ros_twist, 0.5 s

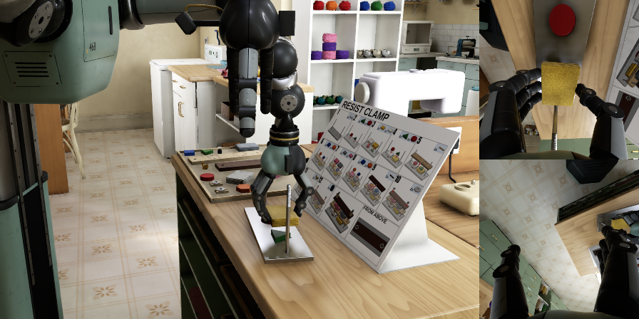R 456 -371 342, 0 0 -100, 0 100 0, 126, tips 0 -75 145, 23 74 147, 0 74 147, -23 74 147. L 519 -78 78, -1 0 -100, 98 19 -1, 52, tips 0 35 145, 23 -34 146, 0 -35 146, -23 -35 146. Base. Camera 471 -995 461, -4 96 -28, 100 4 0

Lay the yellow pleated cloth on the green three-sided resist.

right_twist: {linear: {x: 0.000, y: 0.000, z: 0.000}, angular: {x: 0.00, y: 0.00, z: 0.00}}
right_gripper: {position: 0.126}
right_thumb: {thumb_x: 0.000, thumb_y: 0.000, thumb_z: 0.000}
right_index: {index_x: 0.000, index_y: 0.000, index_z: 0.000}
right_middle: {middle_x: 0.000, middle_y: 0.000, middle_z: 0.000}
right_ring: {ring_x: 0.000, ring_y: 0.000, ring_z: 0.000}
left_twist: {linear: {x: 0.000, y: -0.001, z: -0.012}, angular: {x: 0.00, y: 0.00, z: 0.00}}
left_gripper: {position: 0.037}
left_thumb: {thumb_x: 0.000, thumb_y: 0.000, thumb_z: 0.000}
left_index: {index_x: 0.000, index_y: 0.000, index_z: 0.000}
left_middle: {middle_x: 0.000, middle_y: 0.000, middle_z: 0.000}
left_ring: {ring_x: 0.000, ring_y: 0.000, ring_z: 0.000}
cmd_vel: {linear: {x: 0.000, y: 0.000}, angular: {z: 0.000}}
